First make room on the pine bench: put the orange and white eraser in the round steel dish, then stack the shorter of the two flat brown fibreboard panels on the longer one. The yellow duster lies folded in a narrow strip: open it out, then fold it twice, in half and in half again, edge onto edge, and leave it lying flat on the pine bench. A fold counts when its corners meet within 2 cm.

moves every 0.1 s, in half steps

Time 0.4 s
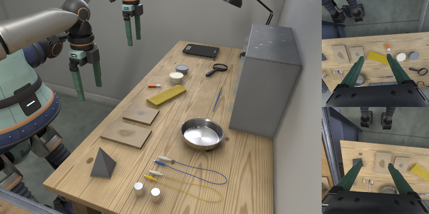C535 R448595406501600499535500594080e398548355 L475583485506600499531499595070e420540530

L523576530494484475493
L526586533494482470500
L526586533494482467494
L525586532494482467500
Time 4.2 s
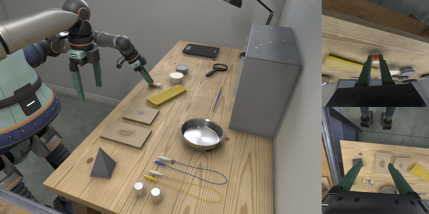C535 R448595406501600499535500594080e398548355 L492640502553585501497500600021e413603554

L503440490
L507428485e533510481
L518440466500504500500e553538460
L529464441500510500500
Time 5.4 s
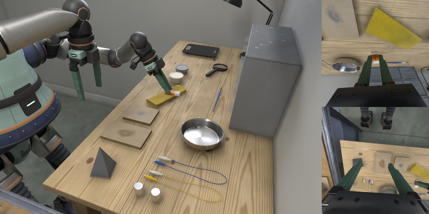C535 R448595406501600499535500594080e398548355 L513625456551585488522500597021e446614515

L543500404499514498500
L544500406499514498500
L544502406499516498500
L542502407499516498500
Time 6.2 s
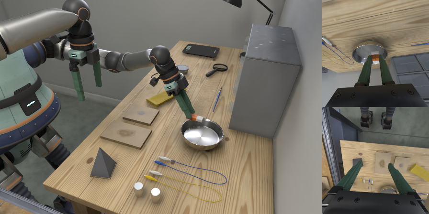C535 R448595406501600499535500594080e398548355 L530626418548585478542499591021e454602478

L523502452
L512500479497502500500
hold
L501500502
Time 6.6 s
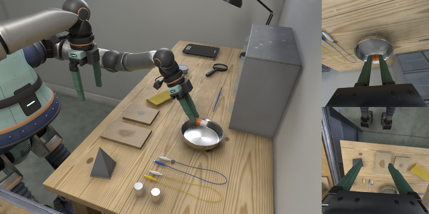C535 R448595406501600499535500594080e398548355 L533626412548585476545500589021e453598471

hold
L502506496
L507514493
L511524488
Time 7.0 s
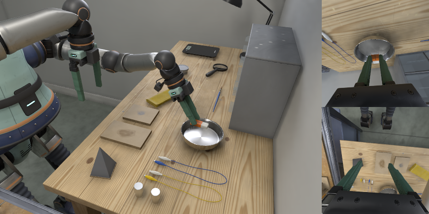C535 R448595406501600499535500594080e398548355 L534628411547585476545500589021e453598470

L511532485
L512536486
L510536490
L508532494
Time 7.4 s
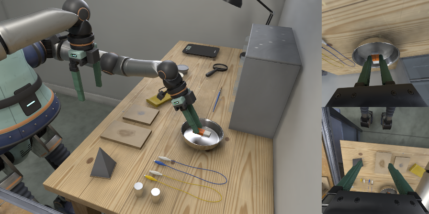C535 R448595406501600499535500594080e398548355 L536635409547585476545500589021e452598466

L505530497
L503522498500500500510
L502512499500500500503
L500504500500500500516
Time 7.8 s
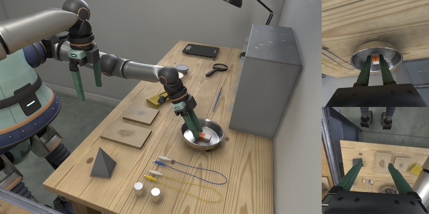C535 R448595406501600499535500594080e398548355 L537639408547585476545500589024e451599464

hold
hold
hold
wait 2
R507506507502500499500 L495480503
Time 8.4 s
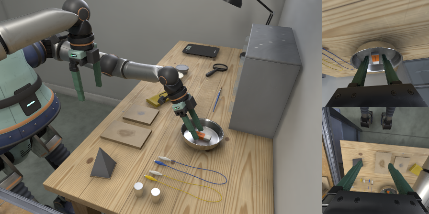C535 R448595406501600499535500594080e398548355 L537639408547585476545500589038e451599465

R518512515506500498494 L487458506
R526520523508500497500 L482438510
R536526531509500496490 L476426514
R544532538514500495500 L465430527497502507500
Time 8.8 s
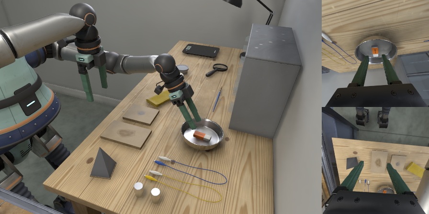C535 R452598409502600504535496594070e401551357 L534629410548585476545500589038e453598469

R546534541515500494495 L453450541494502516500
R549536542515500494500 L442476553488502525500
R549536542514500495495 L436496562486504532500
R548540540514500495500 L431506568485504535500
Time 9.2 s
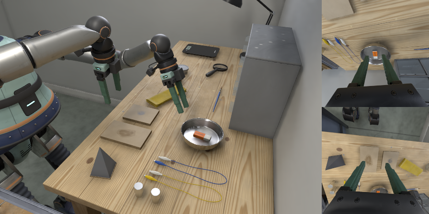C535 R463606419506599516535483592060e407558363 L521620421533589468545514588038e454602481

R544544538514500492495 L429508569485504535500
R539548534513500494500 L429510569484504536500e491532567
R536552531508500497495 L431510568484504536500e489520578
R535558529505500497500 L429514567484504536500e486510588
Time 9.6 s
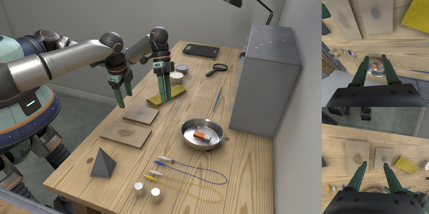C535 R472617427508597524534474590050e411566368 L505622436510590457541536584038e453609497

R531560527505500497496 L428518565485504535492e481504594
R525554522505500497500 L432532560496504532500e476498588
R521548519505500497500 L439546555505502528492e477492575
R518536515 L451544544508500521500e479498554
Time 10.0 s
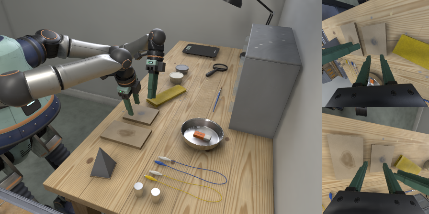C535 R477628432510596527534471590046e414574373 L493627447491588453535547581027e448609516

R512524511502500499500 L467534530508500514500
R508512504502500499500 L483518514
R503506500502500499497
L500500500
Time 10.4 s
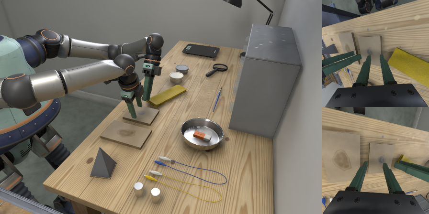C535 R480633434511595529533469589043e414577375 L487632453484589456531546583026e445610520

hold
hold
hold
R498510501 L500510500
R498524501 L500522500
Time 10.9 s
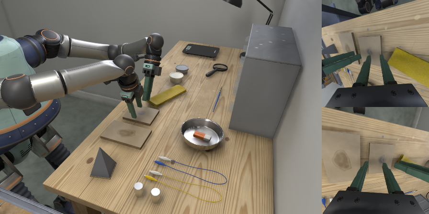C535 R480633434511595529533469589043e414577375 L487633453484589456531546583026e445610520

R500534500 L500532503
R503534500 L500534503
R501532502 L500530503
R498528501 L500526500500502500500
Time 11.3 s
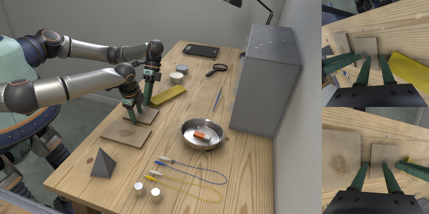C535 R480641434511595529533469589043e415581375 L487640453484588456530547583026e444613521

R500516500 L500516500
R500510500
hold
hold
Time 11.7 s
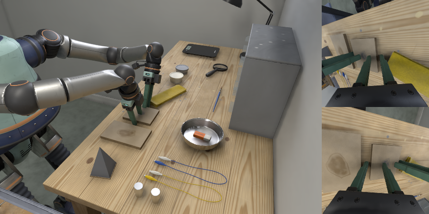C535 R480641434511595529533469589042e415581375 L486642453484589456531547583026e443613521

R502504503 L498500494
R504500509 L496500488
R507498517 L494500485
R508496519 L494496485
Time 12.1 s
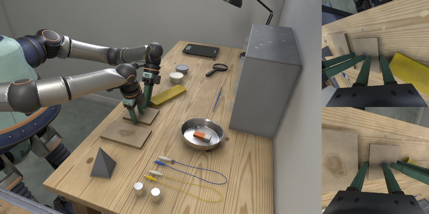C535 R480641436511595528533470589044e415582377 L486642451484589457531546583027e444614520

R505480511 L495482489498500501500
R502464506 L495466486
R493460490 L488462469
R484466470 L479468449
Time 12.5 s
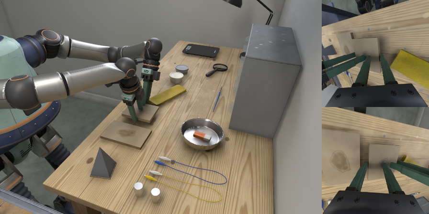C535 R480635433511596527533471590045e415579377 L485636448484589457531546584028e445612518

R475478444504500499500e487474419 L469480424
R468490430 L463492409496500501500
R464496420 L460498398
R465498422 L463498402
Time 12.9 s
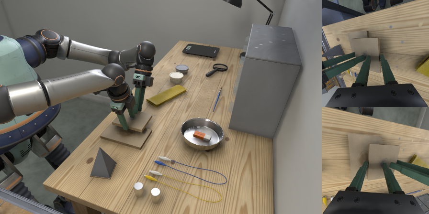C535 R473634415511596527534471589045e410574357 L478634431484589458530545584028e449613509

R471504437 L467502418
R479510456 L472510436
R489520481 L484520460
R497524500 L491526480
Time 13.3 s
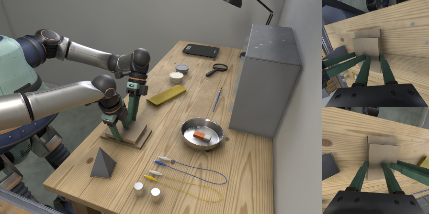C535 R470636406511596527534471589045e406575346 L475637421485589458530545584028e450615501

R500516510 L495518489
R501502512504498499500
hold
hold
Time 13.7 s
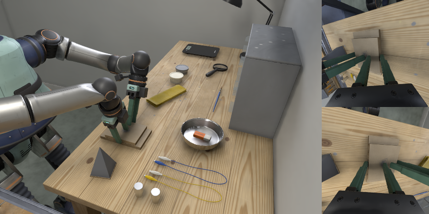C535 R470638405510596528533471590045e406577346 L474639421484589458530545584028e449616501

R496500501 L500498500
R493496493504500499490 L502492510
R495478489 L506472515
R498460490500500500486 L510452518500500500506
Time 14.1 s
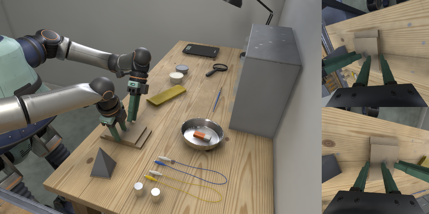C535 R469635404511595529533469589031e404576344 L475635423484588456531547583026e449615503

R498456494 L526454540505506494500
R499462498 L543474568514514488511e510454528
R500478500 L554488587516520484500e507444541
L558496594517520483507e501450543
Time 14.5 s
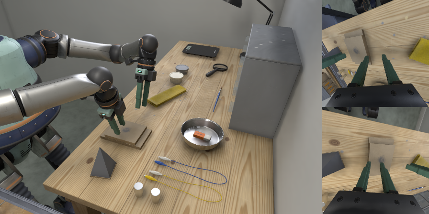C535 R468629403511595529533469589027e404573343 L483629436487593465542537583040e451606508

R500500500 L557500592517518483500e499464533
L559500595519520482507e496470529
L558500594519520482500e496464529
L557500592519518482507e495466528
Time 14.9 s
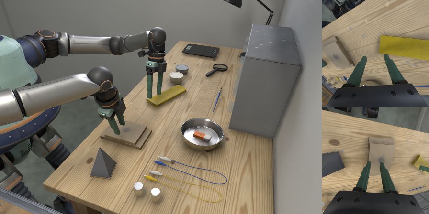C535 R468629403510595529533469589027e404572344 L495629456495598478557520579053e450598515

L557500592517518483500e494476523
L556500587517518483504e494484519
L547500574516516484500e493490517
L533500555511512488500e496492512
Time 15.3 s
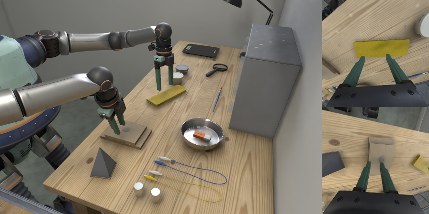C535 R468629403510595529533469589027e404572344 L507629476506599491569502572064e449594520

L519500531505508494500e497496507
L508500511503502498500e498496504
hold
hold
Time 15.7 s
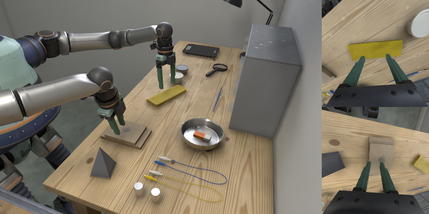C535 R468629403510595529533469589027e404573344 L509629479507599493571500571064e449593521

hold
hold
L499514498
L500530500
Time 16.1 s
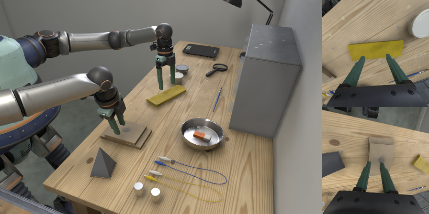C535 R468629403510595529533469589027e404572344 L509631479507599493571500571064e448593521

L500542500
L500546500
L498544501
L494536499
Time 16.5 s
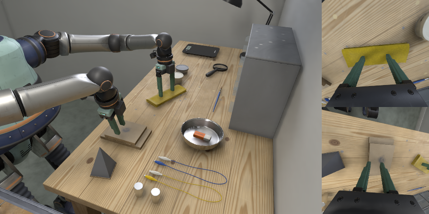C535 R468629403510595529533469589027e404573344 L509641479507600493571500571064e447597522

L480520489498492501500
L461506479498484501500
L443504471500480500500
L434502465500476500500
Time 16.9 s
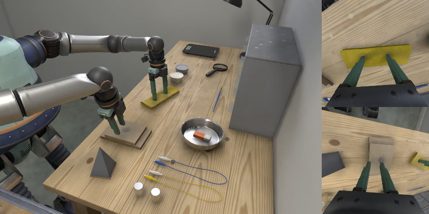C535 R468629403510595529533469589027e404573344 L502642475509599494564499577064e445600525

L430502463498474501500
L429502462500474503500
L429504464500474503500
L430502463500474503500
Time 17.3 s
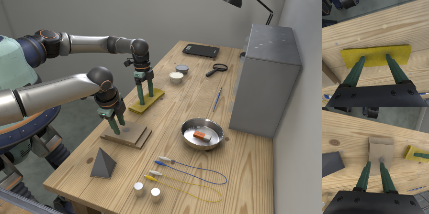C535 R468629403510595529533469589027e404573344 L485642466510599495545499589064e443601528

L438502468500478503500
R501500502 L449500472500482503500
R503502515502500499500 L470486485
R506504533503500498500e509496516 L490470497498496501490e504484499
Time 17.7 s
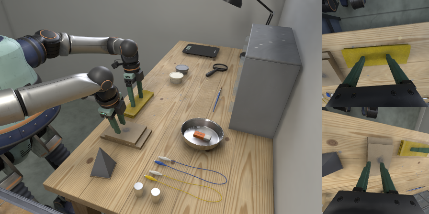C535 R469629406511595530533468589027e404573344 L477640461510599496536500593064e444602526

R511506554506500498500 L511466516490498507490
R515506567508500497500 L524472534482500513484
R516508579508502497500 L534482545477502516500
R517508583508502497500 L539490548474502518483
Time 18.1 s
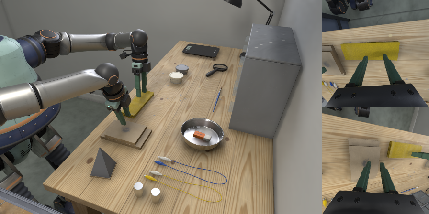C535 R472631421513593534533463587027e408574352 L482634469500598482535516592041e441599532

R517508581508500497500 L542494553471502521500
R517508573507500495500 L541496555472502520491
R512506560507502495500 L535496546477502516500
R509504540 L526498533482500513500
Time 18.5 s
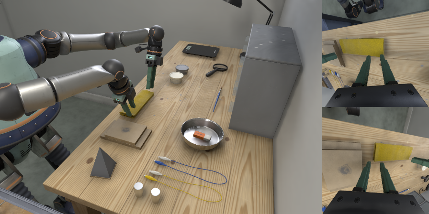C535 R474632435515591539533459585027e412576363 L490633479487592463533539586028e438599535

R506502523503500498500 L515500519490500507500
hold
L500498500500500500500
hold
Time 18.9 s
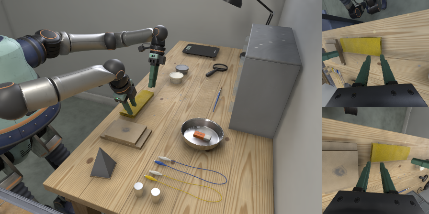C535 R475633437515591540532458585027e413577365 L491633481485591460532543585028e439599535

L500500500
R500502500 L500504500
R500512500501502502500 L502514499
R500526500 L503524500500502500500
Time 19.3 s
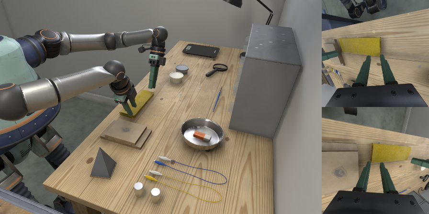C535 R475634437515590540533457584027e413578365 L492634481485591460532542585028e439600535

R501532502500504500500 L503530498500504500500
R501530504 L502532496500504500500
R503520508 L500522493
R505506511 L498506490
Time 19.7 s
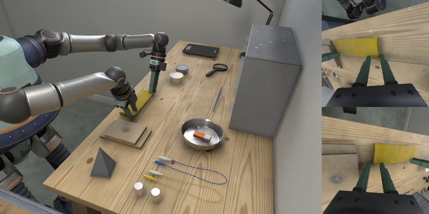C535 R476640438516590539534457584027e413581365 L492640480484590461534543584028e439602534

R505498514 L495498486
R504494512500502500494 L495494489500500500493
R503494508 L497492492
R502492503500500500490 L499492496500500500489
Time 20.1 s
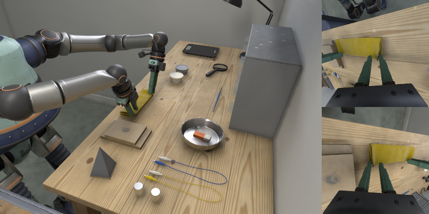C535 R476639440516591539535458584017e414580368 L491639478484591461534542584017e439602533

R501492502 L499494498
R500494500500500500494 L500494500500500500494
R500494500 L500492500
R502494499500500500495 L500494500500500500495
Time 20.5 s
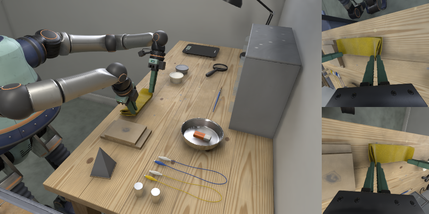C535 R476637441516590539535457584006e414580368 L491638478484591461534542584007e439601533

R502494499 L500494500
R500494500 L500494500
hold
hold
R500500500
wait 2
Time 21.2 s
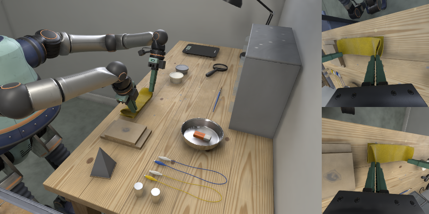C535 R476636441516591539535458584002e414579368 L491637478484591461534542584003e440601533

R511486495 L509486496
R522472489499500498500 L523474494502500499500
R533464481498500494500 L538466488504500495500
R542466476498500487500 L548464488506498491500
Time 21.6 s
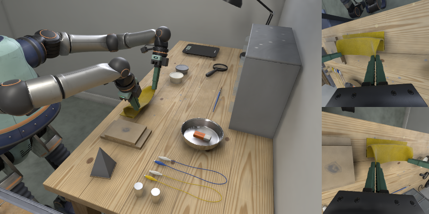C535 R481631438518590539534457584002e414578370 L496632476485591462534541584003e443599528

R544474472497500478500 L555472488513494484500
R547484469494500470500e495484479 L561484486517494476500
R549500468494498470500e496492481 L565504484513494476500
R550514467493498473500 L563522485506496484500
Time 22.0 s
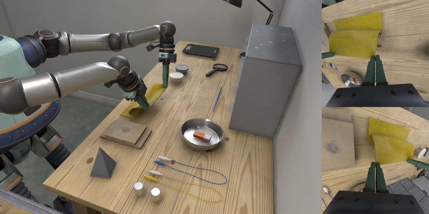C535 R491627432534587536525454586002e413575367 L508629473499595470536528589003e448596520

R555532467491500477500 L563536485501498487500
R555544467491502480500 L560542488499498488500
R545546471492502486500 L546542492501498492500
R534540476494500492500 L532540497
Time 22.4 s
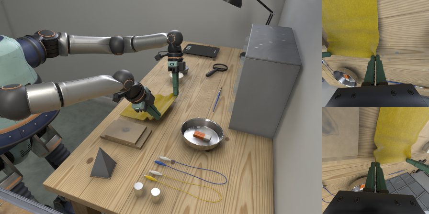C535 R502635427547582533518455588003e414581368 L520636469505595469537527589003e452597512

R525534480495502496500 L524534500
R519530485497502500510 L520530503502498499510
R510518490497502500508 L512518506502498499505
R504502492497500500513 L505506507503498498509
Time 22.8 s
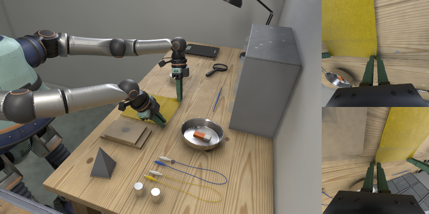C535 R506641425549582531517456588012e415585371 L523642468506595470537526589006e453598508

R500494503494494499500
R500494503490490497503 L499496498500500500510
R500494503485484493500 L499496498502500499500
R498494504479478491503 L499494498503500498504
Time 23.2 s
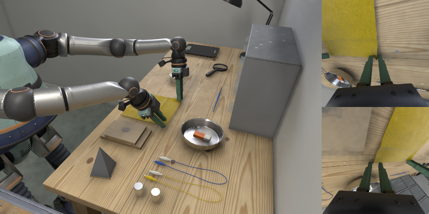C535 R506639425549582529509462592018e415584372 L523641468507595471537525589016e453598508

R498494504479476491500 L497492500509498496500
R498494504479476491503 L496490498514498495504e499488506
R498494501479476491500 L495488496515498494500
R498492504478476489503 L494488499515496494504
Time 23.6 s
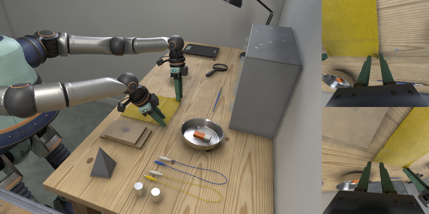C535 R506638426550583525489478597024e415582374 L523639467511597480537515592024e453596509

R498494504479476491500 L496488501515496494500
R498494504477476492503 L496488498517496493500
R500494503480478492500 L496490498515498494500
R500494503483480493500 L497494500510498498500
